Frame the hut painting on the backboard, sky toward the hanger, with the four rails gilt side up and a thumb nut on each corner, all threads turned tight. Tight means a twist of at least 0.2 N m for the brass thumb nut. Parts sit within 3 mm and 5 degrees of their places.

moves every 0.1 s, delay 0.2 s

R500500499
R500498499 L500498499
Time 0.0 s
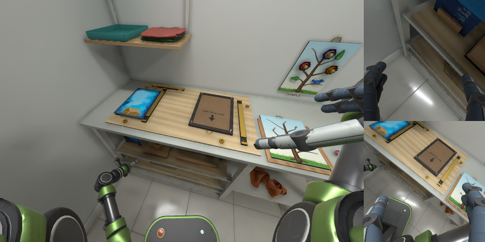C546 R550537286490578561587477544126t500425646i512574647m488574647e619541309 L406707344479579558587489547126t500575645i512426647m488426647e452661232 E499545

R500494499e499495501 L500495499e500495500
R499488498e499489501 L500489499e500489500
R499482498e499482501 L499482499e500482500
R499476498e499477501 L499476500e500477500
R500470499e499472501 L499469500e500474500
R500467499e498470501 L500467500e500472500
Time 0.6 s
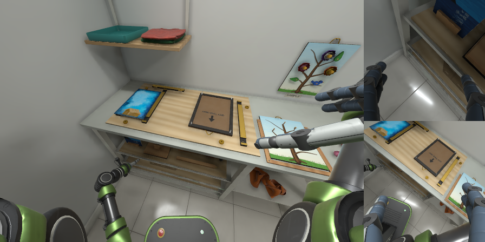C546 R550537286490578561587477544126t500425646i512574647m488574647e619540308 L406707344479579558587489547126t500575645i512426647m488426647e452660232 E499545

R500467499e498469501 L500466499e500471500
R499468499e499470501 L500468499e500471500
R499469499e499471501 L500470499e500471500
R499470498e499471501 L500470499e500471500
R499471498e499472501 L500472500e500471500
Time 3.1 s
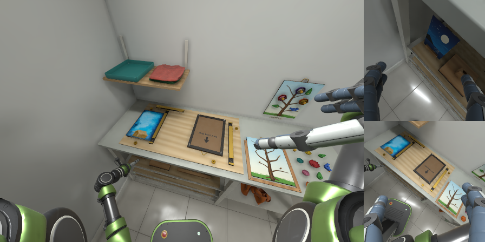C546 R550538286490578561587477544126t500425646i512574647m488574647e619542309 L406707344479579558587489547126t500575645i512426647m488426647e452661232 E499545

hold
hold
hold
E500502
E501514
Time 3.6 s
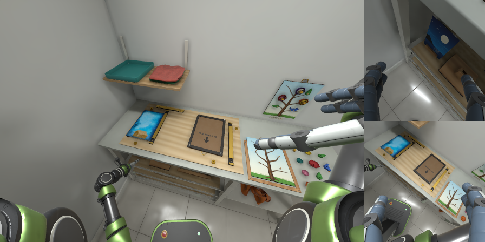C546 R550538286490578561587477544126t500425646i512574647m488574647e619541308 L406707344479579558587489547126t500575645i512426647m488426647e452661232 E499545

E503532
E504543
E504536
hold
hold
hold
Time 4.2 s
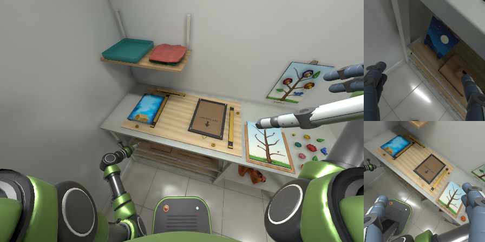C555 R551534287491578562588477542126t500425646i512574647m488574647e620538308 L408704347480579558588489546126t500575645i512426647m488426647e452658235 E500554

hold
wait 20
R500498501494498504500t500503500i500497500m500497500 L495496499500504506500t500497500i500504500m500504500
R501497505486496508500t500511500i500489500m500489500 L491492499500509514500t500488500i500512500m500512500
R502495511473492515500t500512500i500489500m500489500 L483485499499517527500t500488500i500512500m500512500
R502496518461488520500t500511499i500489499m500489499 L477479499498524538500t500489500i500511500m500511500
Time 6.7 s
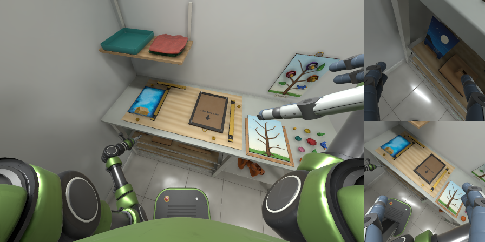C555 R551534287489580560588479543126t500427646i512571647m488571647e618541311 L408703347479578558589491544126t500573646i512429647m488429647e452658236 E500555

R502498524451485523500t500511499i500490499m500490499 L473473500497531545500t500489500i500511500m500511500
R500502529446482522500t500511500i500489500m500489500 L472467501495534549500t500489500i500511500m500511500
R497508532444481519500t500512500i500488500m500488500 L473463502494537550500t500489500i500511500m500511500
R493513535443479515500t500512497i500487497m500487497 L475461502492538549500t500489499i500511498m500511498
R489518536442478511500t500512493i500488493m500488493 L477459504490539548500t500489495i500511494m500511494
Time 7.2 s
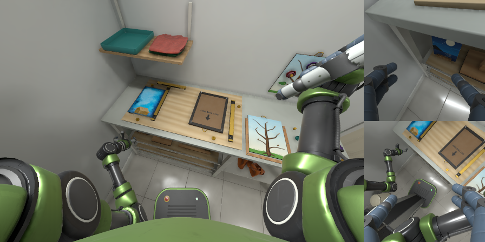C555 R552534294460591505577531555089t500446645i512553647m488553647e600572327 L399694348463564567591541511089t500554646i512448647m488448647e451658237 E500555

R485522537442477508500t500513486i500487486m500487486 L480458506488540547500t500489490i500512488m500512488
R481526537442476505500t500513487i500488487m500488487 L483456509486541545500t500487485i500512486m500512486
R477530536442475502500t500512491i500489491m500489491 L487455512485542544500t500489488i500511490m500511490
R473532535443473500500t500502500i500499500m500499500 L491454517484544542500t500492494i500504497m500504497
R470535533444472498500t500507496i500495498m500495498 L495454522483546540500t500498500i500501499m500501499
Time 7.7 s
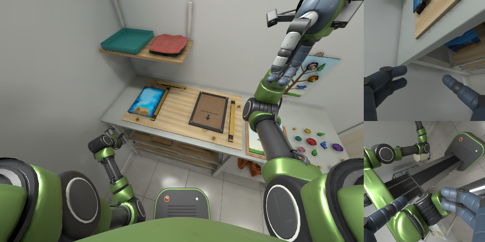C555 R547540306459558430556577531047t500467632i512531632m488531632e572607326 L391678350466551579541584464050t500535634i512468634m488468634e446658243 E500555

R467536532444471496500t500504498i500497499m500497499 L499454530483548538500t500496499i500503499m500503499
R465538531445470494500t500509496i500493497m500493497 L504455538483549535500t500494498i500505498m500505498
R464539531445469492500t500500501i500499500m500499500 L509457547484551532500t500497499i500503499m500503499
R462541530446468491500 L514461555485553530500t500496498i500503499m500503499
R461542531447467490500 L519468562486556527500t500501500i500500501m500500501
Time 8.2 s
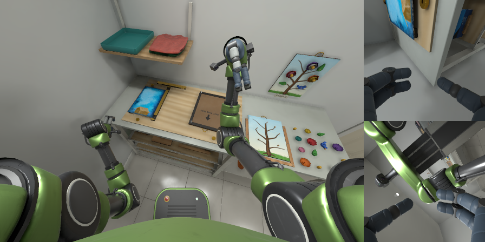C555 R536552319494490401556582488032t500476628i512525630m488525630e552634307 L390660361490557582466575444036t500526629i512473630m488473630e437656261 E500555

R460543531447467490500 L523476567487557524500
R459544533447466491500t500499500 L525488568488558522500t500502501i500499500m500499500
R459545534447466491500 L526501566488559519500
R459546537447466492500 L524519558487559517500
R459547539447466493500 L520534549486556515500
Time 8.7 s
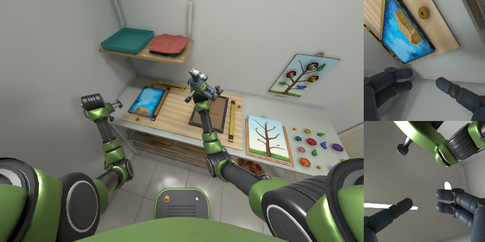C555 R522567332527426438576556467035t500473630i512526631m488526631e544649281 L398651386525573564414546480036t500527629i512474631m488474631e428645288 E500555

R460548542447466495500 L515539533488546512500
R461549545446466497500 L510536520491534508500
R462550548446467499500 L506524508495520504500
R464550551445469502500 L503513502
R465551553444471505500
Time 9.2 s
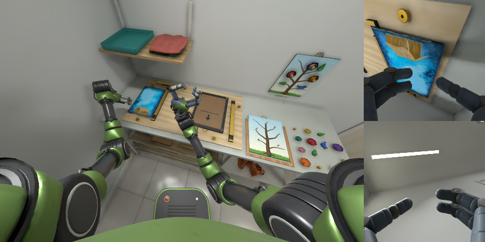C556 R506584351532406516593528477036t500473630i512526631m488526631e546656261 L405663401542587528411532533036t500527629i512474630m488474630e426635302 E500555

R466550553444473508500
R468547549447476509500
R471543544451479510500
R474535535458482509500
R480525524468487508500
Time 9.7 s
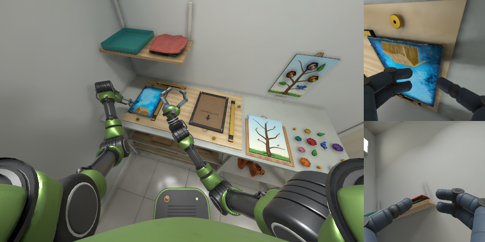C555 R492605373519446582597525494036t500473630i512526631m488526631e547657257 L405665401542587525413532537036t500527629i512474630m488474630e425635303 E500555

R486517515478492506500 L501499499
R490512509484495504500
R492510507487496504500
R492509507488497503500
R492509507488497503500
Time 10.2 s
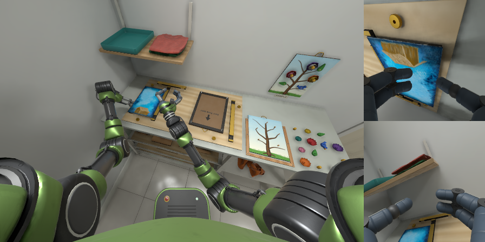C555 R485615382508482598595532498036t500473630i512526631m488526631e545656260 L406666401542587525413532537036t500527629i512474630m488474630e425635302 E500555

R492509507488497503500
R492509507488496503500
R492509507488496503500
R486516511481494505500
R474529517468490508500
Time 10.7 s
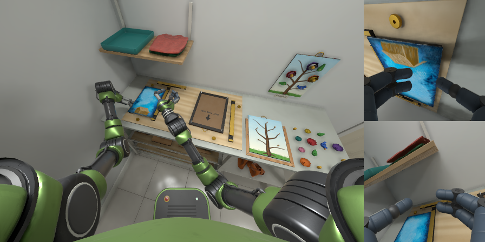C555 R481619386504498600593536497036t500473630i512526631m488526631e543655263 L406666401542587525413532537036t500527629i512474630m488474630e426635302 E500555

R462541521455486510500
R453550521446483510500
R450555517442483508500
R451558511441482507500
R455560503441483505500
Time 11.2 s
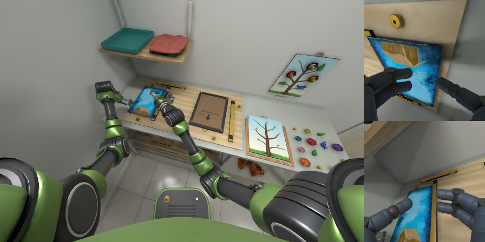C555 R469635393487545588590543491036t500473630i512526631m488526631e534649278 L406666401542587525413532537036t500527629i512474630m488474630e425635303 E500555

R461562495441484505500
R469556488446486504500
R479545486457490503500
R487529487470493502500
R495515491
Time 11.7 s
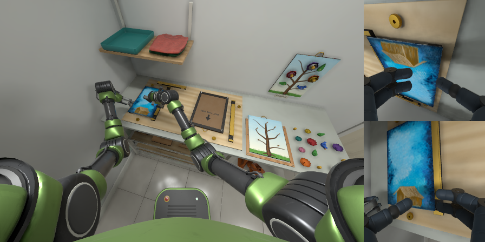C556 R451661391469592523591536478036t500473630i512526631m488526631e526633300 L406666401542587525413532537036t500527629i512474630m488474630e426635302 E500555

hold
hold
hold
hold
hold
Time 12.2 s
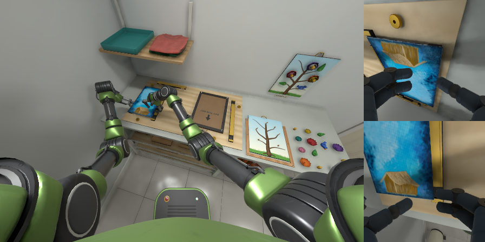C556 R449665389468594509591534475036t500473630i512526631m488526631e524629304 L406666401542587525413532537036t500527629i512474630m488474630e426635302 E500555

hold
L501498499
R501498498 L502497498
hold
hold
R501499498 L501499499
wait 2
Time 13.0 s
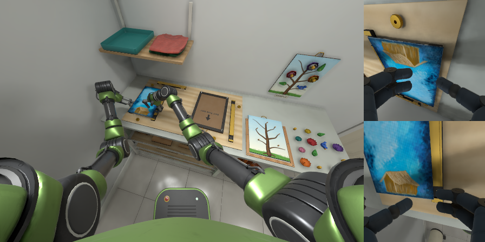C556 R449665389468594509591534476036t500473630i512526631m488526631e524629303 L406665401542587525413532537036t500527629i512474630m488474630e426635302 E500555

hold
B503499500
B512498499
B524496498
B536494497
B542493497
B543493497
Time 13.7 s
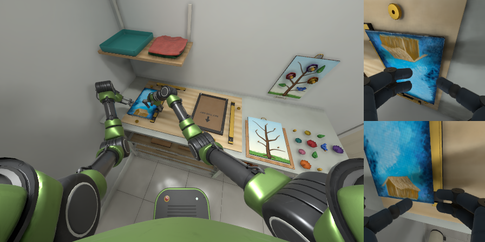C555 R450665390468594509591534476036t500473630i512526631m488526631e525629306 L406665402543587525413532537036t500527629i512474630m488474630e426635304 E500555

B538494497
B530495497
B517497498
hold
hold
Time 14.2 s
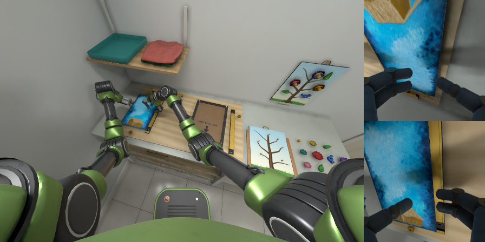C556 R449666388468594509591534475036t500473630i512526631m488526631e524629301 L406666400542587524413532537036t500527629i512474630m488474630e425635300 E500555

hold
hold
hold
hold
hold
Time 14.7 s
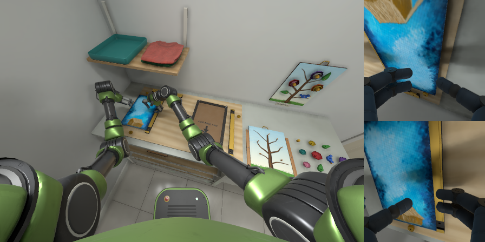C555 R449665389468594509591534476036t500473630i512526631m488526631e524629304 L406665401542587525413532537036t500527629i512474630m488474630e426635303 E500555

hold
hold
hold
hold
hold
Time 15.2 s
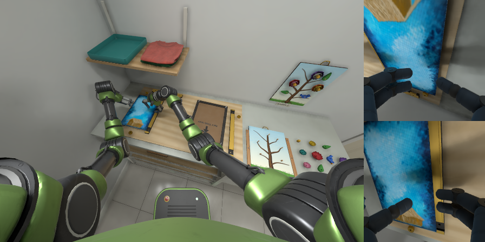C555 R449665389468594509591534476036t500473630i512526631m488526631e524629304 L406665401542587525413532537036t500527629i512474630m488474630e426635302 E500555

hold
hold
R498512503 L501511501
R495524507500499500500 L500523503
R495530507 L501530504
R496527505 L501527503
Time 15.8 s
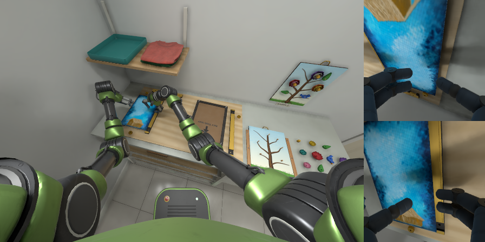C555 R449667389468594509591533476036t500473630i512526631m488526631e524628304 L406667401542587525413532537036t500527629i512474630m488474630e426635302 E500555

R498520502 L502521500
R499515500 L503515498
R498509499 L505509497
R496505500 L506505497
R495502501 L507502498
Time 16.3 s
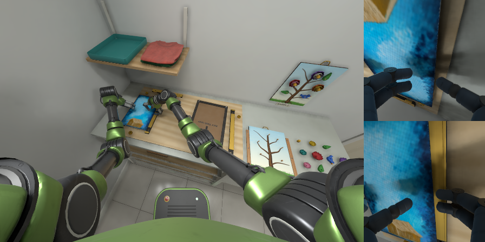C556 R447676391468594508591533476036t500473630i512526631m488526631e523625306 L406676402543587525413532537036t500527629i512474630m488474630e427636301 E500555

R494500501 L507501498
R495499500 L507499498
R496498500 L506498497
R498493499 L505493498
R500488499 L505488498
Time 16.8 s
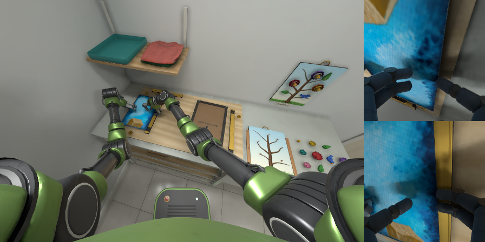C556 R445677392468594509591533476037t500473630i512527631m488527631e521623307 L408677402542587525413532537037t500528630i512474630m488474630e428637300 E500555

R505483498m500497500 L509484498t500497499
R514482496500502500500i500497499m500497499 L517483498500501500500
R530486492500503500500 L533486496500503500500t500496499
R546490488500505500500m500496499 L549490494500505500500
R558494485500506501500i500496499 L562494493500506500500
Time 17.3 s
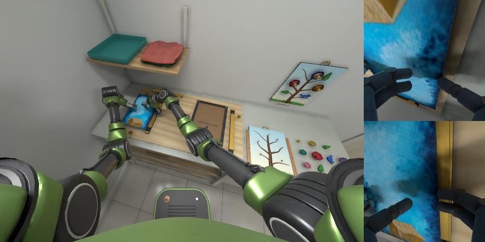C556 R447673391468594509591533476038t500473630i512528631m488528631e524626305 L411673401542587525413532537038t500529630i512474630m488474630e429637300 E500555

R564496484500507501500m500495499 L569496492500506500500t500495498
R566497483500507500500i500496499 L572496492500507500500
R567497483500507500500 L572497492500507499500
R567497483500507500500i500496499m500495498 L573497492500507499500t500494498
R567497484500507500500 L573498492500507499500
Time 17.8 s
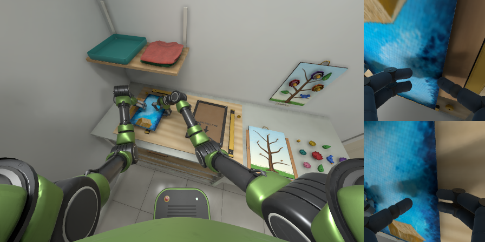C556 R468672386468594512589534468037t500473630i512527631m488527631e536640294 L433671399544587522416531543038t500529630i512474630m488474630e438641297 E500555

R567497484500506500500m500495498 L573498491500507500500
R567497484500506500500i500496498 L574497491500507500500t500494498
R566497484500507500500 L574497491500507500500
R566497483500507500500 L574497491500507499500t500493498
R565497484500507500500i500496499m500495499 L573497491500507499500
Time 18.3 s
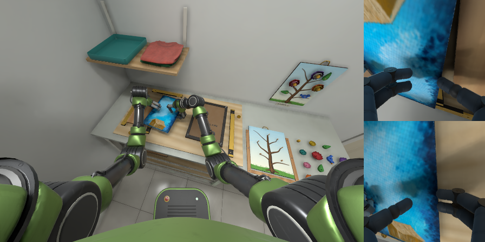C556 R494671381470594514586534461037t500473630i512526631m488527631e547649284 L460671397545587518420531551038t500528630i512474630m488474630e448643295 E500555

R565497484500507500500 L573497491500507499500
R565497484500507500500 L573498491500507499500t500493498
R565497484500507500500 L573498490500507499500
R565497484500506500500 L573497490500507499500t500493498
R565497484500506500500 L573497490499508500500
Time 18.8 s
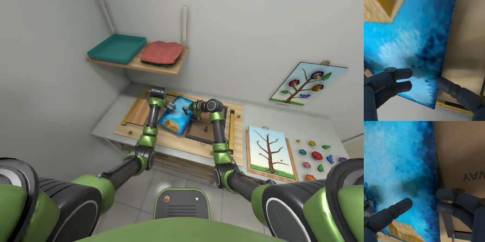C555 R519670375471594517582534453037t500473630i512526631m488527631e555653275 L487670394547587514425531558037t500528630i512474630m488474630e458642295 E500555

R564497485500507500500m500494498 L573497490499507500500
R564497485500507500500 L574497490500507500500
R563497485500507500500 L573497490500507499500
R561497485500506500500i500495498 L571497490500507499500
R552497487500506499500m500493498 L561498491500506499500
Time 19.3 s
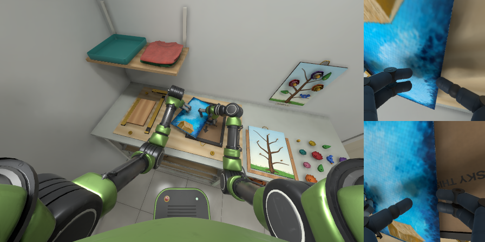C555 R545669369472594520577534446037t500473630i512526631m488527631e561655269 L513669391547588509430531564036t500527630i512474630m488474630e469638298 E500555

R541497490 L549498493500505499500
R525498494500503499500 L532498494
Ri500495499
hold
hold
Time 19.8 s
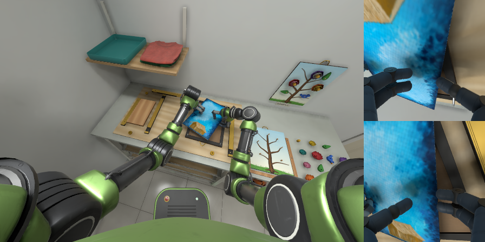C555 R562669365474594521574534441036t500473630i512526630m488526631e564655267 L532669389548587506434531568036t500527630i512474630m488474630e476633299 E500555

hold
R496500496501504500500 L503498497501504499500t500493497
R493502492501508500500 L504499497501509499500
R488508485502516499500 L507505498501516498500
R483512481502522499500 L510511499501523498500
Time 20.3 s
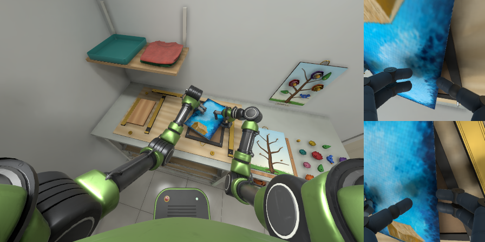C556 R563669365475594522573533440036t500473630i512526631m488526631e564655265 L533669389548587506436531570036t500527630i512474630m488474630e477633299 E500555

R480517480502528499500 L513517502501527498500
R480518483501531499500 L517519505501528498500
R480515487501532499500 L520516506500521499500
R480510490501530500500m500493498 L522511507t500492497
R483506494501525500500 L519508505
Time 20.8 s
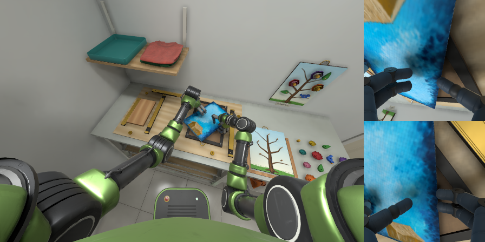C555 R558675358484594529551533421036t500473630i512526631m488526631e557658247 L538674390549587492460531586037t500528630i512474630m488474630e478629304 E500555

R486503496502519500500 L516506502499500499500t500492497
R491501499502512500500 Lt500492497
hold
R497500501501503500500i500496499
Ri500497499
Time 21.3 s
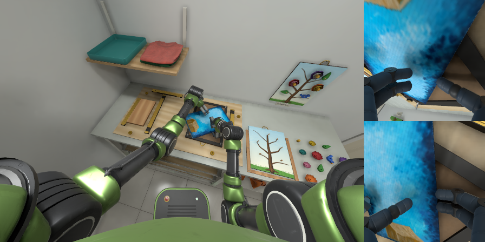C555 R553678356493594532527533410035t500473630i512525630m488526630e556658240 L543677393549586488465532588037t500528629i512474630m488474630e481624308 E500555

Lt500491497
hold
Rm500494500 L501501496
R499500498 L501501499
R500500495 L500501502
R501500493i500498500m500495500 L499500505
R502499491i500499500 L498499507
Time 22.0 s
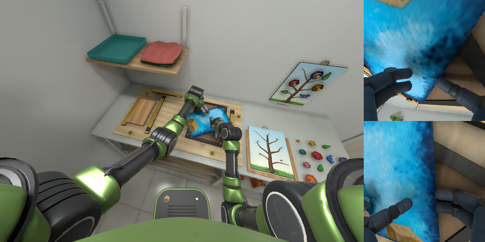C555 R553678356493594533526533409035t500473630i512525630m488525630e556658239 L544677393550586488465532588035t500526629i512474630m488474630e481623308 E500555

R502496492i500502501 L497495506
R501492493m500501500 L497491504t500501500
R500486496m500504501 L498486501t500506502
R499483498i500502500m500505500 L499482500t500507502
R499485499i500501500 L499485500t500505502
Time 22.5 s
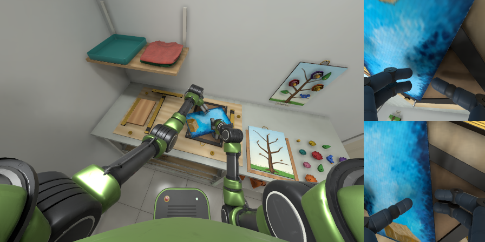C555 R553677353493594533526534409033t500473630i512525631m488522630e556658237 L543676396550586488465533588029t500520627i512474630m488474630e481621310 E500555

Rm500502500 Lt500503501
hold
hold
hold
hold
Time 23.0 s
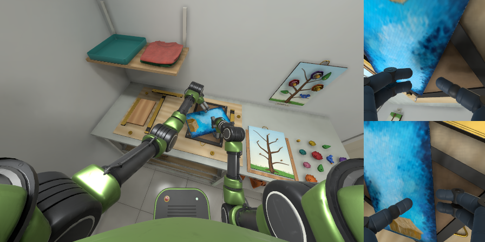C555 R553673353494594533526534409036t500473630i512526631m488526630e556658238 L543672396550586488465533588036t500527629i512474630m488474630e481620310 E500555

hold
hold
R498499499 L498499499
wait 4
R502494503499497499500 L501493499500496498500
R508489510498491499500 L504487500498491494500
R521489526495477498500 L509480503495481486500
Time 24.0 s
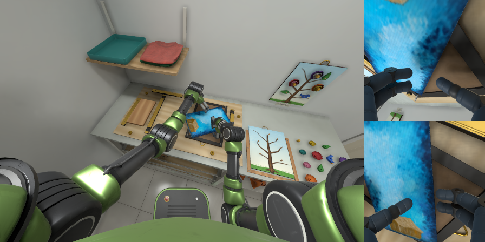C555 R553672353493594533527533410036t500473630i512526631m488526630e556658239 L543671396551586489464533587036t500527629i512474630m488474630e481621310 E500555

R535492542494463497500 L514476506491470477500
R546495555496450497500 L515472510488462471500
R552496561500444498500 L514470513485457468500
R552495559502444502500 L509470515484458468500
R549495555503446504500 L504470515484459469500
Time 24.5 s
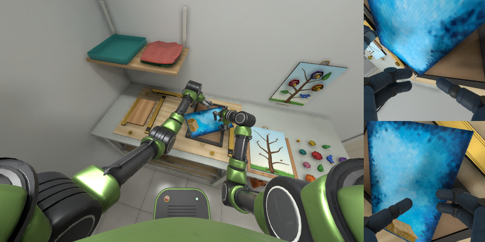C555 R565671368484596521566526429036t500473630i512526631m488526630e563655267 L548662399573568503447554566036t500527629i512474630m488474630e478624308 E500555

R541494546501453506500 L498471516483459469500
R532495537500462506500 L492472518482458469500
R521496524500474505500 L486473519480457468500
R511497513 L480476519478456468500
L475479517476456467500
